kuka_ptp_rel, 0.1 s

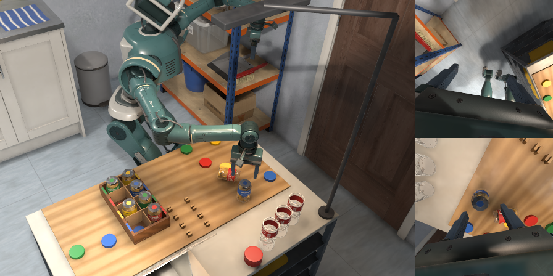R joints 82 60 -75 70 -97 96 -82, 520 -458 139, 1 0 -100, -100 -3 -1, 72. L joints 114 52 -100 98 -74 97 -134, 461 264 252, 0 0 -100, 0 -100 0, 110. Torso joints 331. Base. Camera 557 -1564 1292, -12 74 -67, 98 20 4

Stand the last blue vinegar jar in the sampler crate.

R: PTP_REL {A1 -0.70, A2 -0.64, A3 -0.19, A4 -1.87, A5 -0.27, A6 -1.08, A7 -1.22}
